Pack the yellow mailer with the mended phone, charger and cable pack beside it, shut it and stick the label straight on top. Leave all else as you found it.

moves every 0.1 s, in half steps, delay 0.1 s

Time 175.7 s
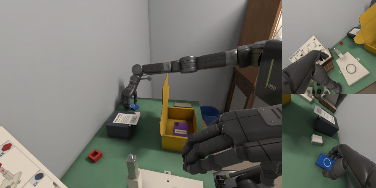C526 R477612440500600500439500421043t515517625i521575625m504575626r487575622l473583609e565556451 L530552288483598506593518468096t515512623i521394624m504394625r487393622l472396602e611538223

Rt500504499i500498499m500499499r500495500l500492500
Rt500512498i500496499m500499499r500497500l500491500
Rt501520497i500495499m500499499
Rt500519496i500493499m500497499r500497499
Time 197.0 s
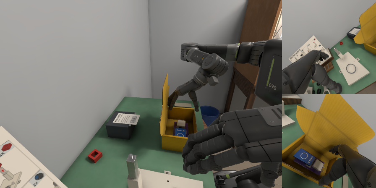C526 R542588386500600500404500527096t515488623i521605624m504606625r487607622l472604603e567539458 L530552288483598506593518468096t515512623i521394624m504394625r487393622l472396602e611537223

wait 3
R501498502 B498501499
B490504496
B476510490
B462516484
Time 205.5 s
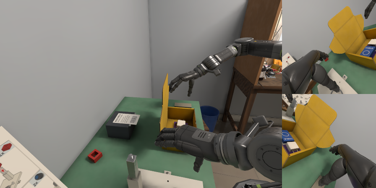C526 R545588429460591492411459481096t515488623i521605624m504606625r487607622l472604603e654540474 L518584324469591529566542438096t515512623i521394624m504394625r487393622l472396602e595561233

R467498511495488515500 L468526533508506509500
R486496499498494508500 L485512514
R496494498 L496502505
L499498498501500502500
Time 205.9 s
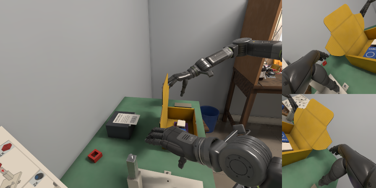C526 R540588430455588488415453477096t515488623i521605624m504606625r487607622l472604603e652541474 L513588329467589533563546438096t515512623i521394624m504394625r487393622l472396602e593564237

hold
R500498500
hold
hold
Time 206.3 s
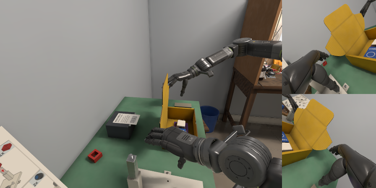C526 R540588430455588488415453477096t515488623i521605624m504606625r487607622l472604603e652541474 L513588329467588533563547438096t515512623i521394624m504394625r487393622l472396602e593564237

L503496498
R502496496 L502496496
L502496496
hold
R501498497
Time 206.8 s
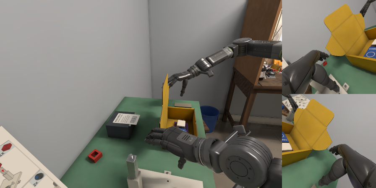C526 R540588430455588488415453477096t515488623i521605624m504606625r487607622l472604603e652541474 L513588329467588533563547438096t515512623i521394624m504394625r487393622l472396602e593564237

hold
hold
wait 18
R499498491 L504498507
R499498482 L507498515
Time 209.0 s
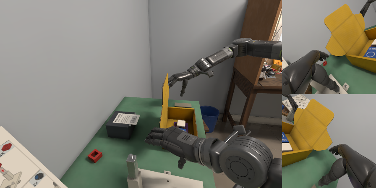C526 R540588429455588488415453477096t515488623i521605624m504606625r487607622l472604603e652541474 L513588329467588533563547438096t515512623i521394624m504394625r487393622l472396602e593564237

R500498477 L510498520
R503498477 L513496518
R509496480 L517498513
R516496484 L520498507
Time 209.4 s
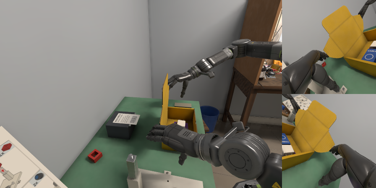C526 R540588425455588488415453477096t515488623i520605624m504606625r487607622l472604603e651542473 L515588332467588533563547438096t515512623i520395624m504394625r487393622l472396602e593565239

R522496482498500501500i502501500 L525498503
R524496481 L529498501500502500500i502499500
R524498478i503503499 L531498505
R524498478i504503499 L532498506i504498500
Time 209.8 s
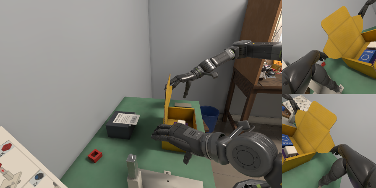C526 R544588423454588488414453479096t515488623i519604625m504606625r487607622l472604603e653544474 L519588332467588533563547438096t515512623i519396625m504394625r487393622l472396602e595566237

R526498473 L536498509
R527498467i505505499 L538498512i505496499
R525498464 L541498517
R523500461i503505498 L539498523i504496499
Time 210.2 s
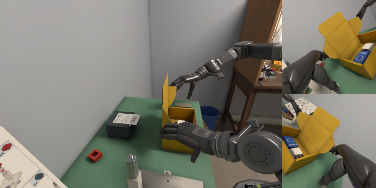C526 R549588418454588487415453478096t515488623i522605625m504606625r487607622l472604603e655546474 L526588334467588533563547438096t515512623i522394624m504394625r487393622l472396602e596568236

R516498457i502504498e486500497 L535498528
R510498454 L531500533
R505496455 L526500536i501499500
R501496455i501502499 L523498538i500499500e487508524
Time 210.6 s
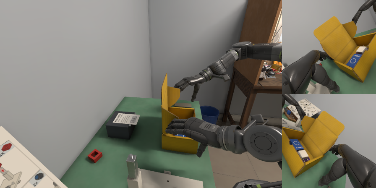C526 R550588411455588488415453478096t515488623i522606623m504606625r487607622l472604603e652546473 L531588340467588533563547438096t515512623i523393624m504394625r487393622l472396602e596571238

R499498459i501502500 L519498535
R498496466i500501500 L514496531i500499500
R502490487 L507488508
R508478509i500498500 L504474484
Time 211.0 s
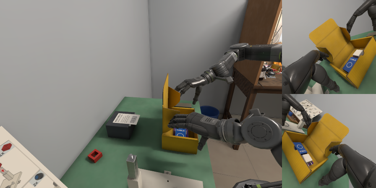C526 R550588405455588488415453478096t515488623i521606624m504606625r487607622l472604603e648548472 L534588345467588533563547438096t515512623i521394624m504394625r487393622l472396602e594572242

R517464532i501498500 L499458456
R523454542t500508502i500492503m500497500r500498500l500498501 L500446449
R523442547t500510502i500490502m500492500r500492500l500494503 L503428466501498502500i500499500
R516434546t500509501i500492501m500488500r500489500l500496502 L510414497505494504500
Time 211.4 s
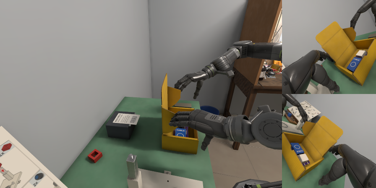C526 R553580412454588488415453478092t515494624i521599626m504603625r487604622l473600605e656543475 L534578337466588533563547438096t515512623i522393624m504394625r487393622l472396602e595566236

R500420547502496496500t500505500i500498499m500495500l500496502 L510412540507486508500
R484414543504490495500t500502500i500500499m500495500 L509418574508478509500i499501500
R459430525504480491500t500504501i500499500m500499500 L506424595509474511500
R439458507504472488500t500501500m500498500 L501428599510472513500e436500623
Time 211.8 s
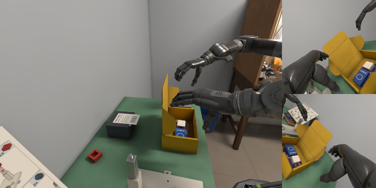C526 R551565420458590487415456472081t515499625i521595625m504595625r487595622l473596607e658535475 L535562349457584533567554448096t515512623i521397625m504394625r487393622l472396602e586566249

R428476492506468487500t500505500i500498500 L494438602508472514500
R431484486506468487500t500510500i500495500m500498500 L487450606508472516500
R450486486504476491500t500498500i500501500m500499500 L479476608509472518500
R469490488503484493500i500502500e458494481 L475498602510474520500
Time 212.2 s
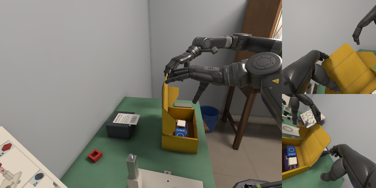C526 R538562418469594482419465454071t515506625i521591626m504594625r487595622l473596607e643532470 L531553369444578528569563465096t515512623i521398625m504394625r487393622l472396602e577565275

R487494494t500493499e477494488 L477512579509480518500
Re490496495 L486514550507488515500
L493512520502494508500
R501498495
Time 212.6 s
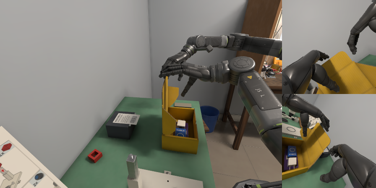C526 R536562418471594482420466451080t515499624i521594626m504594625r487595622l473596607e640531469 L528555381434571526566570474096t515512623i521398625m504394625r487393622l472396602e578568288

L501500497
R501496497500498500500
hold
hold
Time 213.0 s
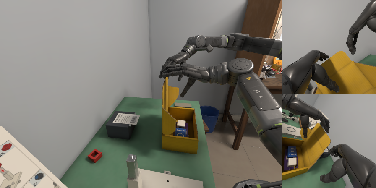C526 R536562417471594482420466450080t515499624i521594626m504594625r487595622l473596607e640531469 L528555381434571525566570474096t515512623i521398625m504394625r487393622l472396602e578568289

hold
hold
hold
L500498496
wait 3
L502508496
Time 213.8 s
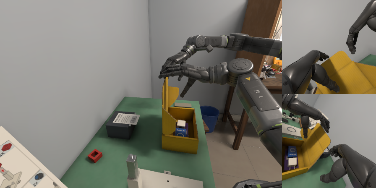C526 R536562417471594482420466450080t515499624i521594626m504594625r487595622l473596607e640531469 L527555381434571525566570474096t515512623i521398625m504394625r487393622l472396602e578568288

L505518497
L518522491
L533516489e504512488
L541514487i501498499
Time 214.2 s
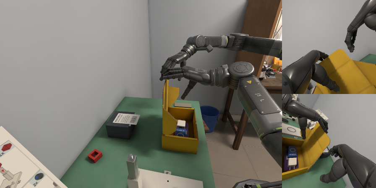C526 R536562417471594482420466450080t515499624i521594626m504594625r487595622l473596607e640531469 L530558380434570526566571475096t515512623i521394624m504394625r487393622l472396602e579571287

L543512486
L541514487499500498500
L539516488
L536516490i500502501
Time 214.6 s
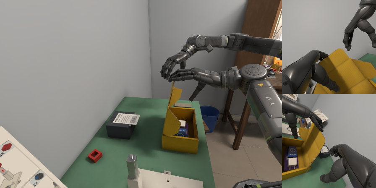C526 R536562417471594482420466450080t515499624i521594626m504594625r487595622l473596607e640531469 L538559378433570526565572475096t515512623i521392623m504394625r487393622l472396602e580573285

L533518489
L527518491
L525518492i500505502e502506496
L524518493
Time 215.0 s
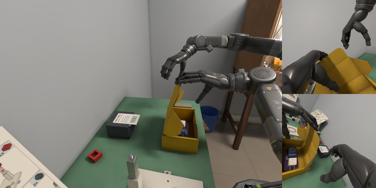C526 R536562417471594482420466450080t515499624i521594626m504594625r487595622l473596607e640532469 L544562376433570526565572475096t515512623i521390622m504394625r487393622l472396602e581576284

L525520492i500508503
L524524490498502497500
L526528489497504495500i500510503
L528532485495504491500i500510504
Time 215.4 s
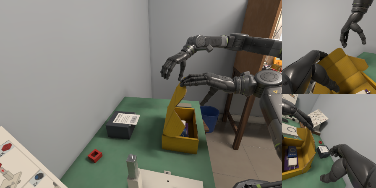C526 R536562417471594482420466450080t515499624i521594626m504594625r487595622l473596607e640532469 L548564375434570527565572474096t515512623i521390622m504394625r487393622l472396602e582578283

L528536485493504485500i500511504
L524538486489504478500i500510504
L519540489487502471500i500510503
L511542491485500467500e499496510
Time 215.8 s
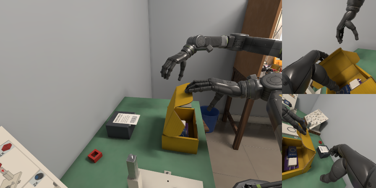C526 R536562417471594482420466450080t515499624i521594626m504594625r487595622l473596607e640532469 L553571373442578525571563469096t515512623i522395625m504393625r487393622l472396602e584580281

L502544496485500463500i499507502e497494514
L488542500484500465500m500501500e495492515
L479538503485500467500i498504501e494494517
L473530505489500474500i499497499m500505501e496492516
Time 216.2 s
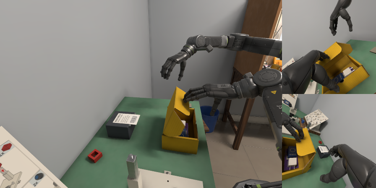C526 R536562417471594482420466450080t515499624i521594626m504594625r487595622l473596607e640532469 L553579373460590517583543464096t515512623i521402626m504390624r487393622l472396602e583579284

L477520504492500479500i500493498m500505502e496492512
L499504498m500504501
L525490492m500502501
L553476484m500499500
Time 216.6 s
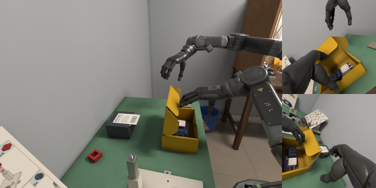C526 R536562417471594482420466450080t515499624i521594626m504594625r487595622l473596607e640532469 L552581373468594513586535463096t515512623i521395624m504396626r488393621l472396602e582578285

L564458482e493486511
L550430486e472442512
L523404491t500497501i500502501m500502500r500503500l500502501e457400507
L487400487499508498500t500492501i500508501m500508499r500508500l500506503e462402488
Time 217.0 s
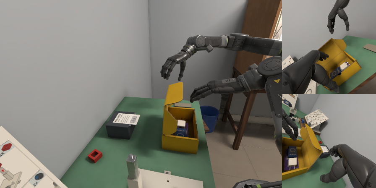C526 R536562417471594482420466450080t515499624i521594626m504594625r487595622l473596607e640531469 L561569370468594514586535463096t515512623i521395624m504395626r488394622l472396602e578569287

L462416479499518498500m500501500r500506500l500504502e478434464
L436450464500528500500t500487503i500507502m500504500r500506500l500504502
L420484457500536500500t500498500i500501500m500503500r500502500l500497498
L410504451500540500500t500497500i500503500r500505500l500501500
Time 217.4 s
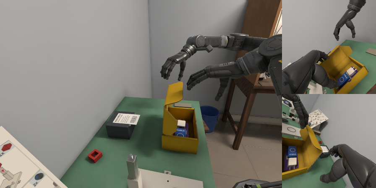C526 R536562417471594482420466450080t515499624i521594626m504594625r487595622l473596607e640532469 L550559365471594518579534449084t515501626i521403627m504400625r488401622l472401605e576561276

R502498496 L408510452503542501500t500501499i500501499m500505500l500503502
R501500490 L408512452503542501500t500500499i500501499m500504500
R499502479 L407512451503542501500t500484501i500507501m500506500
R496502465 L410512451501542502500t500499500i500501500m500501500l500499499
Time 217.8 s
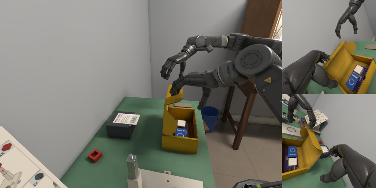C526 R536562416471594482420466450080t515499624i521594626m504594625r487595622l473596607e639531468 L533561357478594525562533429078t515499625i521406626m504406625r488405622l472403606e579562262

R493502457 L415514455501540502500l500501500
R492502460 L434510465503530501500t500508499
R496502470 L456506477503520501500
R500500484 L478500487
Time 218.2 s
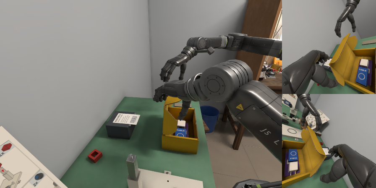C526 R534563409472594482420466450080t515499624i521594626m504594625r487595622l473596607e636531466 L519563350484594530545534418079t515500625i521406626m504406625r488405622l473408608e579561261

hold
hold
hold
R501498497
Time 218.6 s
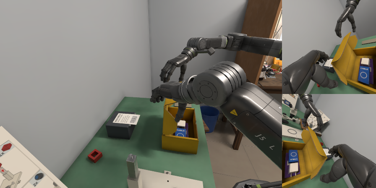C526 R534563408471594482420466450080t515499624i521594626m504594625r487595622l473596607e635531466 L518563350484594531544535417080t515501625i521406626m504406625r488405622l473408608e579561261

hold
hold
L503500501
hold
hold
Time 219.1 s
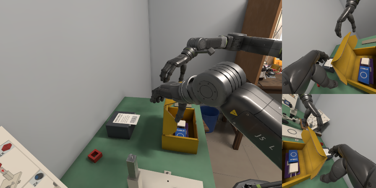C526 R534563408471594482420466450080t515499624i521594626m504594625r487595622l473596607e635531466 L518563350484594530544535417080t515501625i521406626m504406625r488405622l473408608e579561261

hold
R497512495500502500500 L500512504
R492526491e490504495 L499526510
R489536481e482504490 L498536520
R487534475 L499534526500502500500
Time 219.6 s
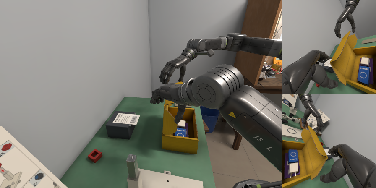C526 R533567407471594482420466451080t515499624i521594626m504594625r487595622l473596607e634531465 L518567352484594530544534417080t515501625i521406626m504406625r488405622l473408608e580563262

R491522466501496502500 L508520533500506500500
R494512459501492502500 L515510537500508500500
R497502455500488500500 L519500540500510500500
R501500455500488500500 L523502538500512500500
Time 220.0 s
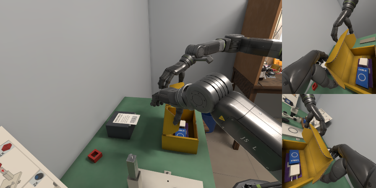C526 R531571401471594481422466448081t515498624i521594626m504594625r487595622l473596607e629533463 L519571358485594531541534415081t515501624i521406626m504406625r488405622l473408608e579564267

R511508463500488500500t500502501 L527508526500512500500
R521516473500488500500 L530516510500512500500t500498500
R529522482498488501500t501503501 L532522499500512500500
R531522486498490501500 L534524494501510502500
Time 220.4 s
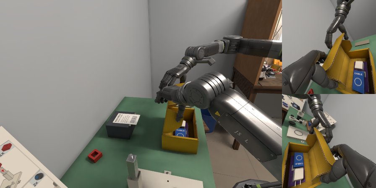C526 R533573395474594479426466442081t514498624i521594626m504594625r487595622l473596607e628535462 L524573362488594531534534412081t514502624i521406626m504406625r488405622l473408608e579566268

R529526490500492500500 L531526493501508502500t501498500
R527528491500494500500e509508507 L528528492500506500500
R525532492500494500500t502502500 L525532492500506500500t502498501
R524534493 L524534493
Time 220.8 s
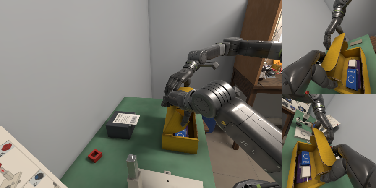C526 R538578393474594477429466438080t514499625i521595625m504594625r487595622l473596607e631537464 L529578361489594532529534411081t514501624i521405625m504406625r488405622l473408608e582571265

R519532496500500500500t502502500 L519534493500500500500t502498501
R515532498500504500500t502502500i500499500 L515534493499496498500t502498500e513512483
R512530500500506500500 L512532493500494500500i501502500
R509526499500506500500 L508526493500494500500t501500500i500501500r500501500l500498499
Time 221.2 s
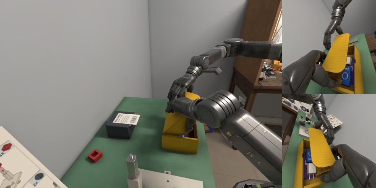C526 R541585392474594477429466438079t515500624i521595625m504594625r487595622l473596607e632539465 L533585360489594532530534411080t514500625i521404625m504406625r488405622l473408608e584573261

R506516499 L506518494i500501500l500499500
R503506498500502500500i500499500 Lt500501500i499500500r500499500
Rt501500501 Lt500501500i500499500m500498500r500498500l500498499
R502498499 Lt500502500m500497500r500497500l500498499
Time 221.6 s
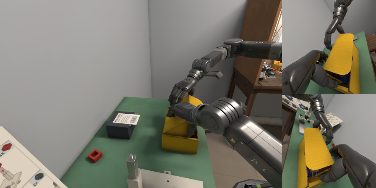C526 R542588392474594478428466440079t515500624i521595625m504594625r487595622l473596607e633539465 L533588360488594532532534412082t514501624i520402625m504405625r488405622l473407608e585575260

Lt501503501i500498501m500496500r500496500l500497499
Lr500497500l500499500
Rt501500500i500498500r500499500l500499501 Lt501501501
Rt500505501i500495501m500498500r500493500l500495502 L502494499l500499500
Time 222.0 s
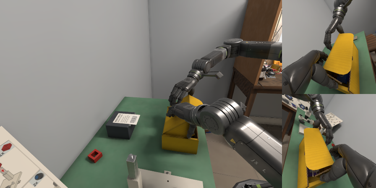C526 R542588392474594478428466440080t515499625i521595625m504594625r487595622l473596607e633539465 L533588359488594532532534411089t514505625i520400625m504402625r488401622l473405607e585575260

Rt500512501i500492501m500496500 L500486493t501500500i501501500m500501500r500502500l499497499
Rt500515501i500491501m500496500 L502472485500498500500t501495501i501504501m500502500r500505500l499499500
Rt500512501 L505456478500496500500t501495501r500499500l499495498
Rt500505500m500498500r500498500l500498501 L516446476500494500500t500494501i500504501
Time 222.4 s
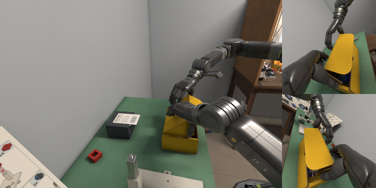C526 R542588392474594478428466440069t515507626i521593626m504590625r487589622l473591609e633539465 L533585358488594532532534412086t515503626i521402626m504403625r488404622l472404607e585573259

Rt500499499i500494500m500499500 L537448485497484499500t500504499i500498499m500498500
Rt499496499i500496500 L559458493496472498500
Rt499496499m500501500 L572472503496462498500
Rt500496500i500497501m500502500 L576480506496460498500
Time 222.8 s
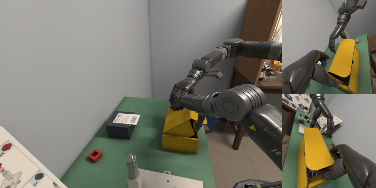C526 R542588392474594478428466440071t515505625i521593625m504589625r487587622l473588609e633539465 L541577355485595529544532416088t515504625i521402626m504401625r488400622l472400605e585571255

L573490510496460498500
Rt502498500i500497500 L572500511498460497500
Ri500497500 L568510513498460497500
Ri500498500 L566516512496462498500
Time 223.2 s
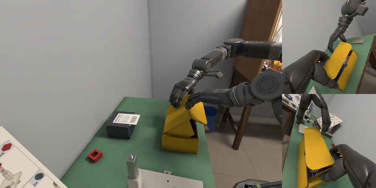C526 R542588393474594478428466440076t514501625i521593625m504591625r487587622l473588609e633539465 L554576357479595522565530431090t515505625i521401625m504401625r488400622l472400605e585573260

Rt502500500 L561522512495462496500
Rt502500500 L554524512497464495500
L541520510498472497500
Rm500501500 L527512507498482497500
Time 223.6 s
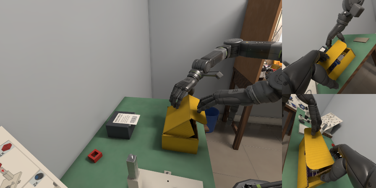C526 R542588393474594478428466440077t514500625i521594625m504591625r487587622l473588609e633539465 L565580359477596515581527448090t515505625i521401625m504401625r488400622l472400605e584578271

Rt501500500 L515504502
hold
L502498496498500501500
hold
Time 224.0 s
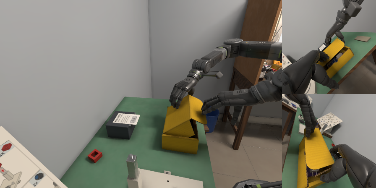C526 R542588393474594478428466440078t514500624i521594625m504592625r487587622l473588609e633539465 L568581360478597513584526453090t515505625i521401625m504401625r488400622l472400605e584578274

hold
L496506500501500502500
L491516501503500505500
L491528501505500509500
